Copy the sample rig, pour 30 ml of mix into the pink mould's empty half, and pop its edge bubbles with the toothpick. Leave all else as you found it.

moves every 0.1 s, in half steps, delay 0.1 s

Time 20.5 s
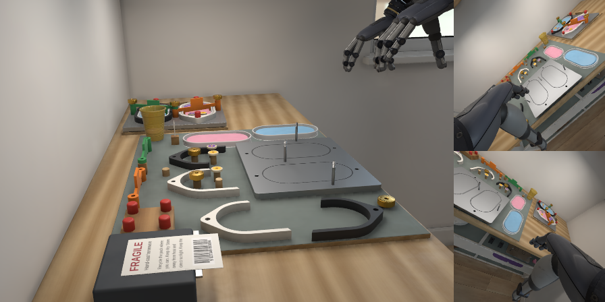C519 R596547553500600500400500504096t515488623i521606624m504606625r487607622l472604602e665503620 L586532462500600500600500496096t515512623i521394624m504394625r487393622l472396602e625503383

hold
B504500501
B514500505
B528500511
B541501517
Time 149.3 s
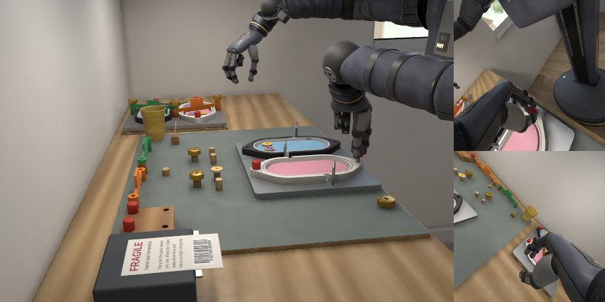C519 R508555566500600500407500464034t515522624i524571626m506571625r490540566l478539560e597508620 L563575459503600503459504409008t515465624i524442626m506442625r490457556l478459551e586530368

L500512500
L500512500
L500508500
hold
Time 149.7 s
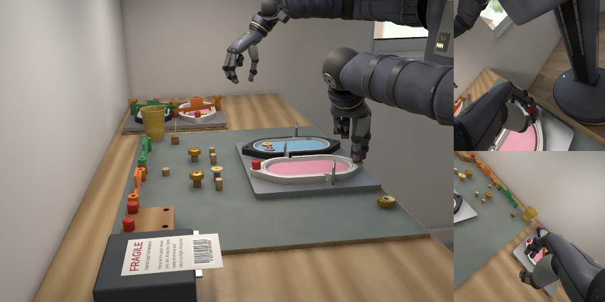C519 R508555566500600500407500464034t515522624i524571626m506571625r490540566l478539560e597508620 L563577459503600503459504409008t515465624i524442626m506442625r490457556l478459551e586531368

hold
Lt502485495i498511496m500507497
Lt501495499i499504499m500502499
Lt500501500i500499500m500499500
L500498500t500502500i499498500m500498500
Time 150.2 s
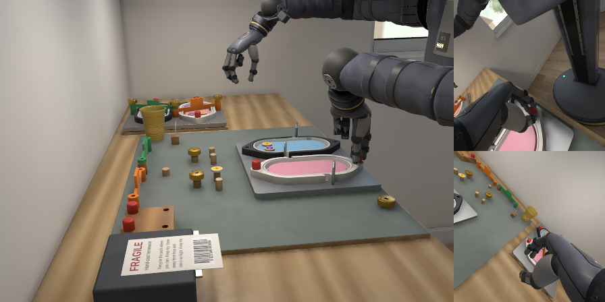C519 R508555566500600500407500464034t515522624i524571626m506571625r490540566l478539560e597508620 L563577459503600503459504409009t515466624i525441626m506442625r490457556l478459551e586531368

Lt500503500i499497500m500497500
Lt500504500i500496500m500496500
Lt500505500i500495500m500495500r500502504l501501504
Lt500503500i500496499r500501503l500501503
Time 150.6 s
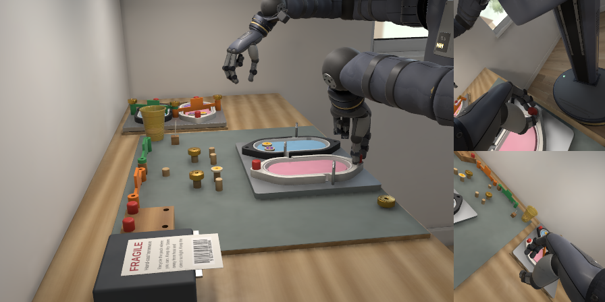C519 R508555566500600500407500464034t515522624i524571626m506571625r490540566l478539560e597508620 L563577459503600503459504409018t515470624i524437626m506437625r490457556l478459551e586531368

Li500498499r500502507l501502505
Lr500501504l500501503
L500496500r500500504l500500503
L500474500r500500502l500500503
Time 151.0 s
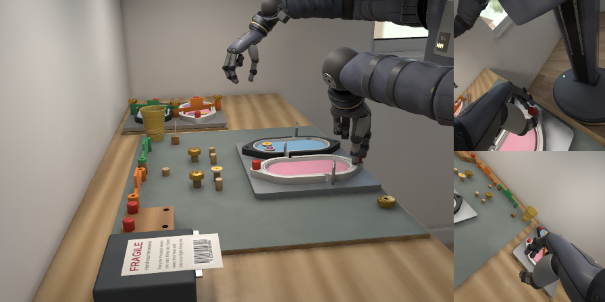C519 R508555566500600500407500464034t515522624i524571626m506571625r490540566l478539560e597508620 L563577459503600503459504409023t515472624i524434625m506435625r490459562l478461556e586531368

L497450497500498500500t500502500i500498500m500498500r500500502l501500502
L480448489500490500500
L459460480500480500500r500500501l501500501e504472489
L437478470499468498500r500501501e508478488
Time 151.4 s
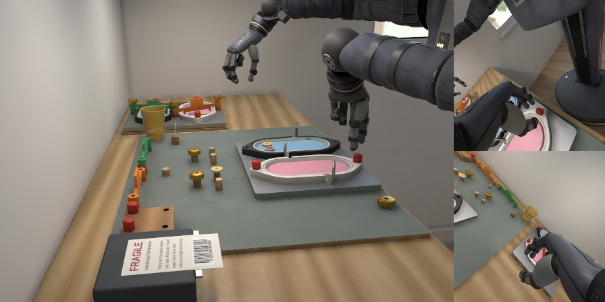C519 R508555566500600500407500464034t515522624i524571626m506571625r490540566l478539560e597508620 L560568458503600503464504407026t515473624i524433625m506433625r490459565l479461558e586528367

L420494463499460498500e511486488
L410500457500454500500r500501501
L405500455498452501500
L405500455498452501500
